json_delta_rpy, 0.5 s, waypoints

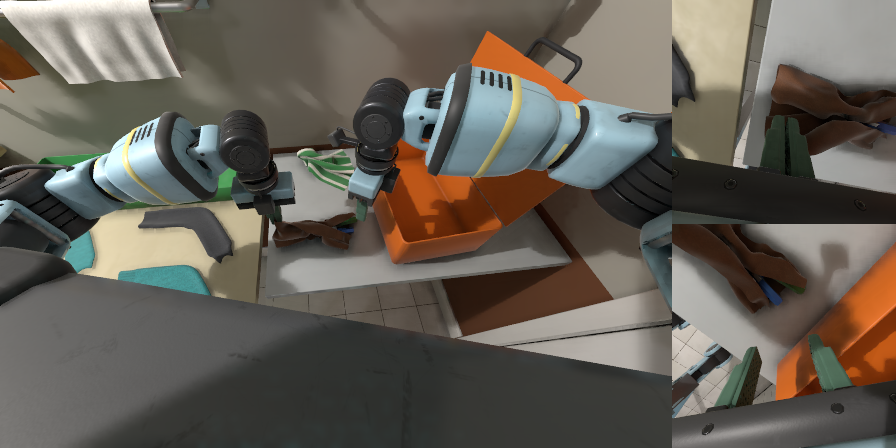R 483 -7 919, 1 -1 -100, 95 -30 1, 50. L 445 195 878, 1 0 -100, 29 -96 0, 2. Base. Head 9 57. Camera 179 11 1307, 53 9 -84, 16 -99 0

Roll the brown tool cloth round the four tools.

{"right": {"position": {"x": 0.2, "y": 0.0, "z": 0.0}}, "left": {"position": {"x": -38.3, "y": 0.5, "z": 0.5}, "rotation": {"roll": 0.0, "pitch": 0.2, "yaw": 0.0}, "grip": 0.01}, "head": {"pan": -0.1, "tilt": 0.0}}
